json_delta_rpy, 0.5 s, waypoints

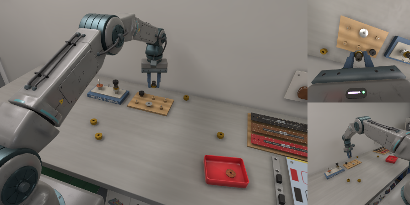R 751 -50 910, 0 -1 -100, -38 93 0, 29. Base. Camera -73 -326 1435, 77 26 -58, 33 -94 3

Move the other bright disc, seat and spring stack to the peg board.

{"arm": {"position": {"x": -0.4, "y": 0.9, "z": -11.3}, "grip": 0.21}}
